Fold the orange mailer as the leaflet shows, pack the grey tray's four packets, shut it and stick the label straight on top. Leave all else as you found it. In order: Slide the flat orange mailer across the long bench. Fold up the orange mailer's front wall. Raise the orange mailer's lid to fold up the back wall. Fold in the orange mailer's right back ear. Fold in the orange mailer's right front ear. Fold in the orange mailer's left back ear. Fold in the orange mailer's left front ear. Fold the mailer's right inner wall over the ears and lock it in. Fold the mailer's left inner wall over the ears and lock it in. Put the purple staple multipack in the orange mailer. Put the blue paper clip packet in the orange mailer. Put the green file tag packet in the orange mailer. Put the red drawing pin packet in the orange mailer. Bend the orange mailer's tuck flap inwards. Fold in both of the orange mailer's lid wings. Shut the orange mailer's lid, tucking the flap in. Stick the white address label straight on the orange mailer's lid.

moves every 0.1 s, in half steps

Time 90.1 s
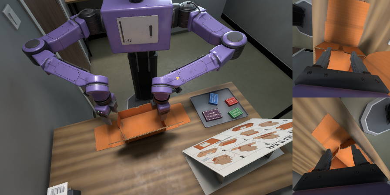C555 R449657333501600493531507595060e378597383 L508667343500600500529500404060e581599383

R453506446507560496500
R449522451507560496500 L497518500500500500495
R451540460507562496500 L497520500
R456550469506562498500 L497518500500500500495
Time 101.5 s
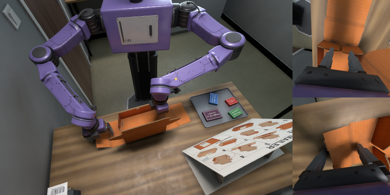C555 R433682321504600501595496529094e380605382 L507668342500600499530499405045e580599382

R503518497
R511512501
R518506503
R519506505
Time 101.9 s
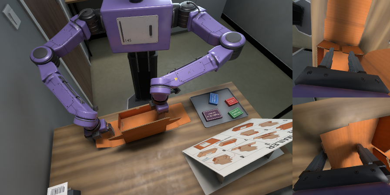C555 R435684321503600501596496529094e381606382 L507668343500600499530499405045e580599382

R517504502
R513500500
R510496500
R504494499
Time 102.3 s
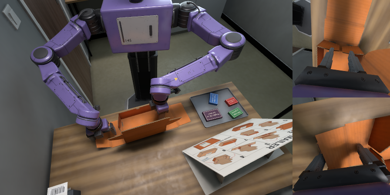C555 R437683321504600501595496529094e382606381 L507668342500600499530499405045e580599382

hold
R492498496
R484502493
R482506491
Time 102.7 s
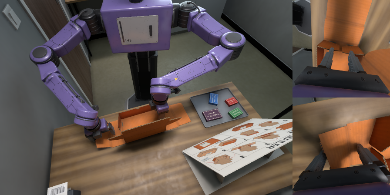C555 R435683321504600501595496530094e381605382 L507668343500600499530499405045e580599382

R489510493
R504510499
R515506503
R518506503
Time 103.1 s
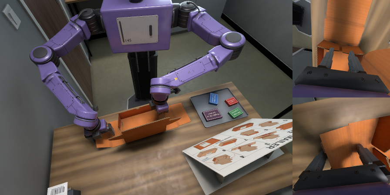C555 R435684321503600501595496529094e381605382 L507668343500600499530499405045e580599382

R517504502
R513500500
R510496500
R506492501e495504504
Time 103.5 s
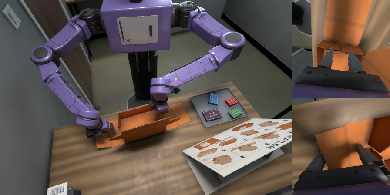C555 R437683321504600501595496529094e382605381 L507668343500600499530499405045e580599382

R502490499
R502490499
R503490497
R503492497
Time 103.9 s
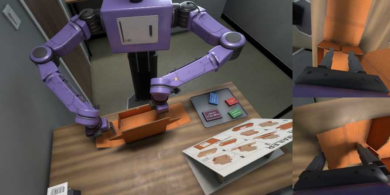C555 R437681322504600501595496530094e381605382 L507668343500600499530499405045e580599382

hold
hold
hold
R488502495
R478502492
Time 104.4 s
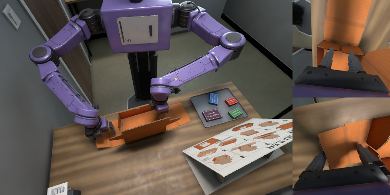C555 R436681321504600501595496529094e381605382 L507668343500600499530499405045e580599382

R478508492
R488514495
R497520497
R503518497
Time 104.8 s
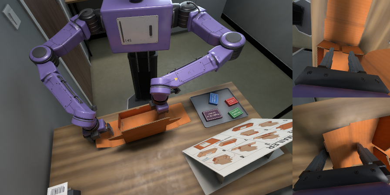C555 R433683321504600501595496529094e380605382 L507668343500600499530499405045e580599382

R511512501
R518506503
R519506505
R517504502
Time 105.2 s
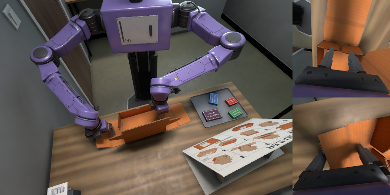C555 R435684321503600501596497529094e381605382 L507668343500600499530499405045e580599382

R513500500
R510496500
hold
R500494497
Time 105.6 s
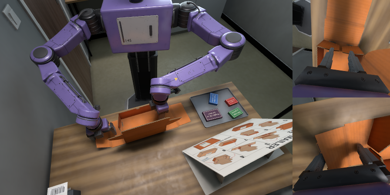C555 R437683322504600501595496529094e382605381 L507668343500600499530499405045e580599382

R492498496
R484500493e492506506
R482508494
R488512495
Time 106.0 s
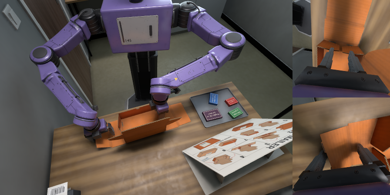C555 R434683321504600501595496529094e381606382 L507668343500600499530499405045e580599382

R502510499
R514506501
R517506502
R517504502
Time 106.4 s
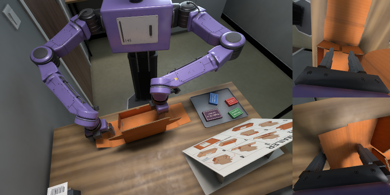C555 R435684321503600501596497529094e381606382 L507668343500600499530499405046e580599382

R514500501
R511496501
R507492499
R503490497
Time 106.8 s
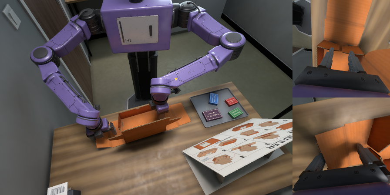C555 R437683322504600501595496529094e382605381 L507668343500600499530499405045e580599382

R502490499
R502490499
hold
hold
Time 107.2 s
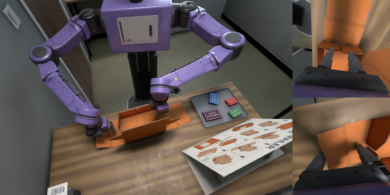C555 R437681322504600501595496530094e381604382 L507668343500600499530499405045e580599382

hold
R500506497
R497512497
R493514495
R489512493
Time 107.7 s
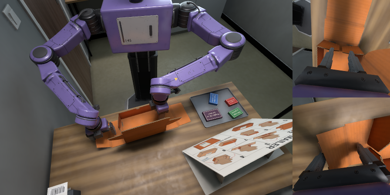C555 R436683321504600501595496529094e381605382 L507668343500600499530499405045e580599382

R493512495
R499512498
R508510501
R511506501502500499500
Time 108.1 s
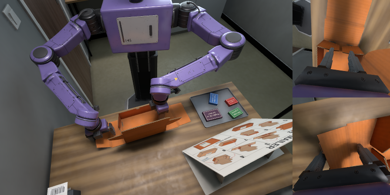C555 R435684321503600501595497529094e381605382 L507668343500600499530499405045e580599382

R514500501504500486500e495510504
R511492501508500472500e483516514
R508486501512500461500e477520519
R504482499514500457500
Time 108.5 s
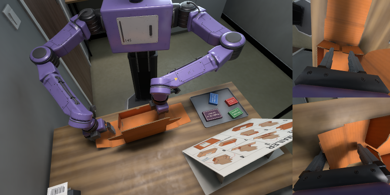C555 R437682321515599505594484529094e379607383 L507668343500600499530499405045e580599382

R504482499514500457500
R502480499513500456500
R500480497513500456500
R496478495513500456500
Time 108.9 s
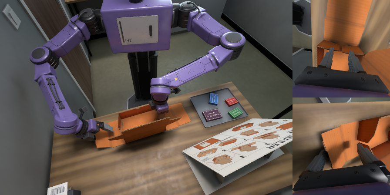C555 R437677322544589514585454526094e376610386 L507668343500600499530499405045e580599382

R496480495514500457500
R493480495514500457500
R495482497514500457500e507530502
R495480497511500460500
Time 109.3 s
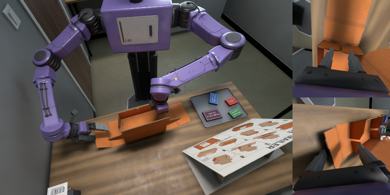C555 R435674321566572521569431521094e376613387 L507668343500600499530499405045e580599382

R496474498508500472500
R497464500
R511448504
R528434508
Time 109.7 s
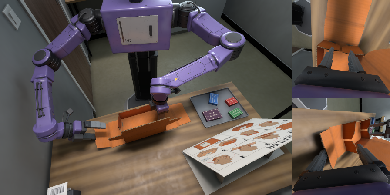C555 R436666322572565523562424519094e375614388 L507668343500600499530499405045e580599382

R549426512
R565426516e493480501
R582438520
R589450523
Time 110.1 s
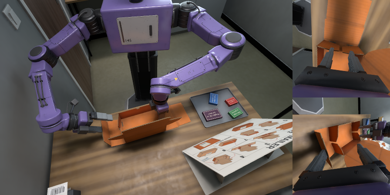C555 R448653325572566522563425519094e373609389 L507668343500600499530500405046e580599382

R586470522
R572484518
R546496511
R521498503
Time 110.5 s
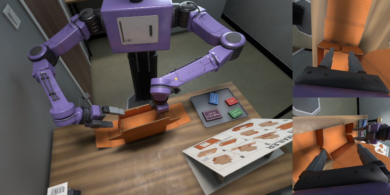C555 R459650329572566523563425519094e375608387 L507668343500600499530499405045e580599382

hold
hold
hold
R478516489496500514500
R455530483492500528500e499492498
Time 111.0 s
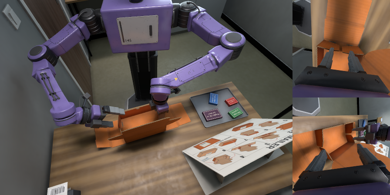C555 R459651329571567522564426520094e375607387 L507668343500600499530499405045e580599382

R437538477488500539500
R434540477488500541500
R436538476489500543500
R437540477489500543500
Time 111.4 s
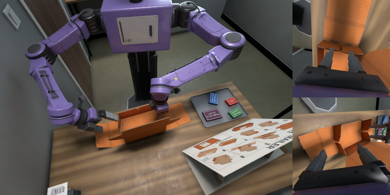C555 R447657325552584516580446525094e374604387 L507668343500600499530499405045e580599382

R438542479488500541500
R441544479488500541500e503496497
R449552482488500541500
R462562485488500541500
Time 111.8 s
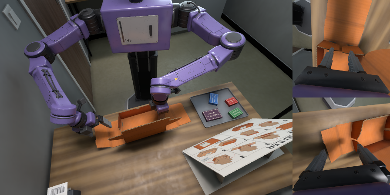C555 R436665321529595509591470528094e375603386 L507668343500600499530499405045e580599382

R480574491488500541500
R492572494488500539500
R500550497492500528500
R500524497
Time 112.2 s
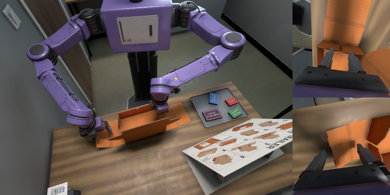C555 R433677320506600502595494530094e379603383 L507668343500600499530499405045e580599382

hold
hold
hold
R502518499
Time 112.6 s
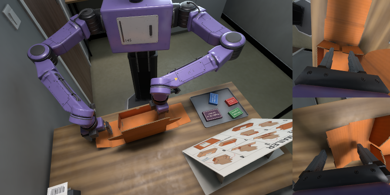C555 R433678320504600501595496530094e380603383 L507668343500600499530499405045e580599382

R502532499e503520500
R503538500
R506528501
R511518501
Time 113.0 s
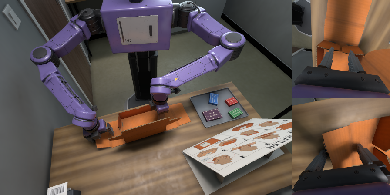C555 R434683321504600501595496530094e380606382 L507668343500600499530499405045e580599382

R518508503
R520504502
R517504502
R511500501
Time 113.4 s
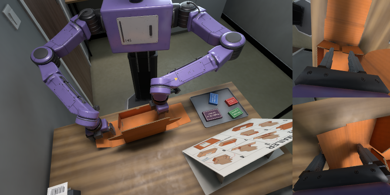C555 R436684321503600501596497529094e382606382 L507668343500600499530499405045e580599382

R507496499
R504492499
R500490497
R502488499
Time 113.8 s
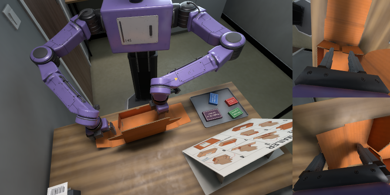C555 R437682321504600501595496530094e381605382 L507668343500600499530499405045e580599382

R502488499
hold
hold
hold
R489502493
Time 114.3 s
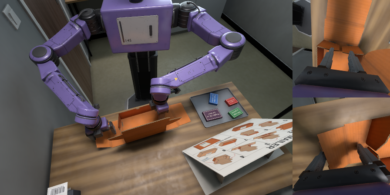C555 R437681322504600501595496530094e381605382 L507668343500600499530499405045e580599382

R480502491
R480508491
R488514495
R497520497
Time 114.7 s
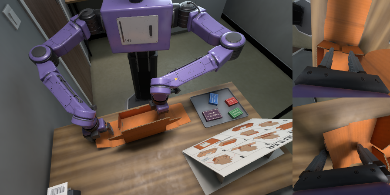C555 R434682321504600501595496530094e380605382 L507668343500600499530499405045e580599382

R503518497
R511512501e504514499
R518506503e504512499
R518506503e506508498
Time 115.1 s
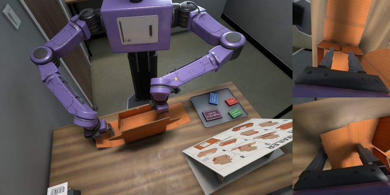C555 R434684321504600501595496530094e381607382 L507668343500600499530499405045e580599382

R515504503
R511500501
R508496501
R506494498
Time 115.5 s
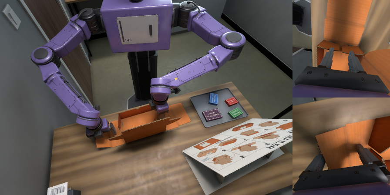C555 R437683322504600501595496530094e382606382 L507668343500600499530499405045e580599382

R500494497
R492498494
R484502493
R484508493
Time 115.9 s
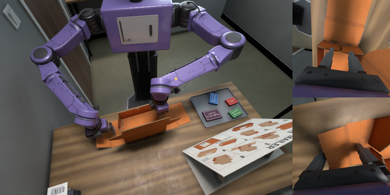C555 R435683321504600501595496530094e381606382 L507668343500600499530499405045e580599382

R489512496
R502510499
R513506503
R517506502
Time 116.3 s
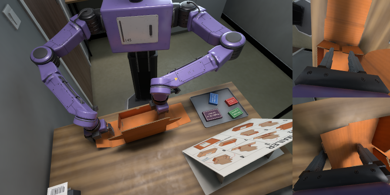C555 R434684321504600501595496530094e381606382 L507668343500600499530499405046e580599382

R517504502
R514500501
R510496500
R504492499
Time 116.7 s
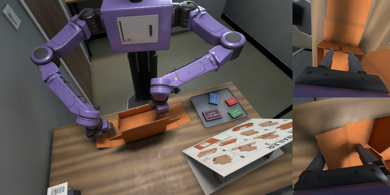C555 R437683322504600501595496530094e382606381 L507668343500600499530499405045e580599382

R502490499
R502488499
R503490497
hold
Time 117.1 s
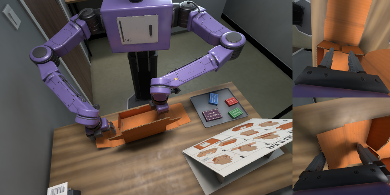C555 R437681322504600501595496530094e381605382 L507668343500600499530499405045e580599382

R502498499
hold
R500500497
hold
R499502496
R489502493
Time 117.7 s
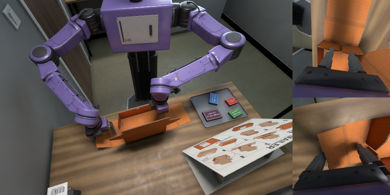C555 R437681321504600501595496530094e381604382 L507668343500600499530499405045e580599382

R478502492
R478508492
R488514495e498512501
R497518497
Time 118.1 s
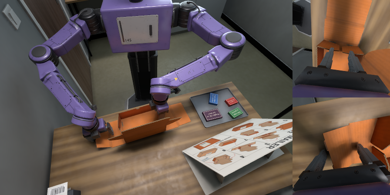C555 R433682321504600501595496530094e380605382 L507668343500600499530499405045e580599382

R504518499
R511512501
R518508503
R518506503
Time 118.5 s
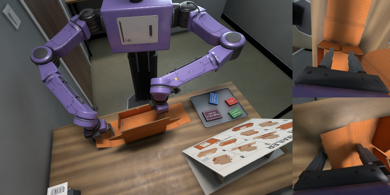C555 R435684321504600501595496530094e381606382 L507668343500600499530499405045e580599382

R515504503
R511500501
R510496500
R507494499
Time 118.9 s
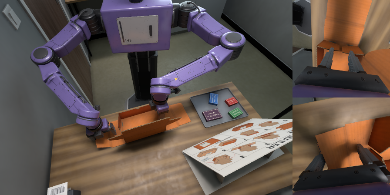C555 R437683322504600501595496530094e382606381 L507668343500600499530499405045e580599382

R502494499
R492498496
R482502491
R482508491
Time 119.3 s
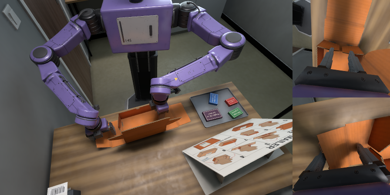C555 R436683321504600501595496530094e381605382 L507668343500600499530499405045e580599382

R488512495
R502510499
R514506501
R517506502
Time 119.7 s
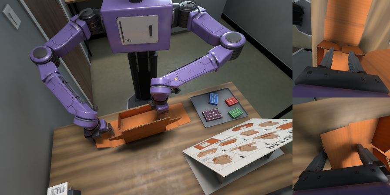C555 R435684321504600501595496530094e381606382 L507668343500600499530499405046e580599382

R517504502e503510500
R514500501e503506497
R510496500e500500500
R507492499e498500501
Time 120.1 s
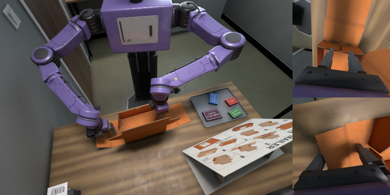C555 R437683321503600501595496530094e382606381 L507668343500600499530499405045e580600382

R503490500e497498503
R502490499
R502490499
hold
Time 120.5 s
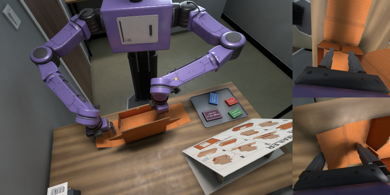C555 R437681322504600501595496530094e381605382 L507668343500600499530499405045e580599382

R502498499
hold
hold
R500508497
R497512497
